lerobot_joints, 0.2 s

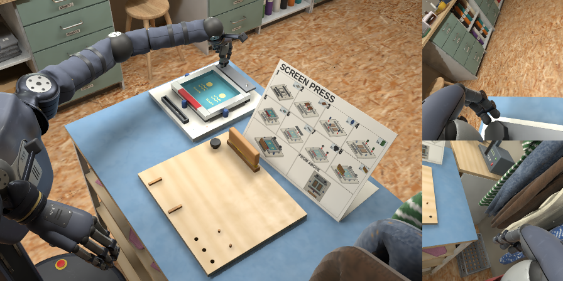R joints 121 59 -67 132 -80 105 -106, 361 -200 1199, 0 0 -100, 100 0 0, 96, tips 15 -12 123, 21 106 124, 4 106 125, -13 107 122, -28 104 102. L joints 70 70 -61 51 46 -76 64, 505 762 948, 1 0 -100, -14 -99 0, 40, tips 16 -19 124, 24 -74 125, 6 -74 125, -9 -40 64, -21 -40 56. Torso joints 663. Base. Camera 659 -585 1933, -10 68 -72, 99 15 0
{"right_j1.pos": 121.1, "right_j2.pos": 58.6, "right_j3.pos": -67.4, "right_j4.pos": 132.0, "right_j5.pos": -80.4, "right_j6.pos": 105.0, "right_j7.pos": -106.0, "right_grip.pos": 100, "right_thumb_x.pos": 14.9, "right_thumb_y.pos": -12.1, "right_thumb_z.pos": 123.1, "right_index_x.pos": 21.1, "right_index_y.pos": 105.7, "right_index_z.pos": 124.2, "right_middle_x.pos": 3.9, "right_middle_y.pos": 106.3, "right_middle_z.pos": 125.3, "right_ring_x.pos": -12.5, "right_ring_y.pos": 106.7, "right_ring_z.pos": 121.6, "right_little_x.pos": -28.1, "right_little_y.pos": 104.4, "right_little_z.pos": 102.2, "left_j1.pos": 69.6, "left_j2.pos": 70.4, "left_j3.pos": -60.8, "left_j4.pos": 51.4, "left_j5.pos": 45.8, "left_j6.pos": -75.6, "left_j7.pos": 64.3, "left_grip.pos": 42, "left_thumb_x.pos": 15.9, "left_thumb_y.pos": -19.2, "left_thumb_z.pos": 124.1, "left_index_x.pos": 24.2, "left_index_y.pos": -74.3, "left_index_z.pos": 125.1, "left_middle_x.pos": 6.4, "left_middle_y.pos": -74.2, "left_middle_z.pos": 124.8, "left_ring_x.pos": -9.5, "left_ring_y.pos": -39.8, "left_ring_z.pos": 63.8, "left_little_x.pos": -21.5, "left_little_y.pos": -40.1, "left_little_z.pos": 56.2, "t1.pos": 663.0, "forward.pos": 0.0, "left.pos": 0.0, "turn_left.pos": 0.0}

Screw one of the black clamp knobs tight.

{"right_j1.pos": 121.1, "right_j2.pos": 58.7, "right_j3.pos": -67.4, "right_j4.pos": 132.0, "right_j5.pos": -80.4, "right_j6.pos": 105.0, "right_j7.pos": -106.0, "right_grip.pos": 100, "right_thumb_x.pos": 14.9, "right_thumb_y.pos": -12.0, "right_thumb_z.pos": 123.1, "right_index_x.pos": 21.1, "right_index_y.pos": 105.6, "right_index_z.pos": 124.3, "right_middle_x.pos": 3.9, "right_middle_y.pos": 106.3, "right_middle_z.pos": 125.3, "right_ring_x.pos": -12.6, "right_ring_y.pos": 106.7, "right_ring_z.pos": 121.6, "right_little_x.pos": -28.2, "right_little_y.pos": 104.3, "right_little_z.pos": 102.2, "left_j1.pos": 74.9, "left_j2.pos": 61.4, "left_j3.pos": -61.1, "left_j4.pos": 38.5, "left_j5.pos": 37.3, "left_j6.pos": -85.4, "left_j7.pos": 77.0, "left_grip.pos": 42, "left_thumb_x.pos": 15.8, "left_thumb_y.pos": -19.5, "left_thumb_z.pos": 124.2, "left_index_x.pos": 24.2, "left_index_y.pos": -74.4, "left_index_z.pos": 125.0, "left_middle_x.pos": 6.4, "left_middle_y.pos": -74.3, "left_middle_z.pos": 124.8, "left_ring_x.pos": -9.5, "left_ring_y.pos": -40.0, "left_ring_z.pos": 65.0, "left_little_x.pos": -21.5, "left_little_y.pos": -40.1, "left_little_z.pos": 58.2, "t1.pos": 663.1, "forward.pos": 0.0, "left.pos": 0.0, "turn_left.pos": 0.0}
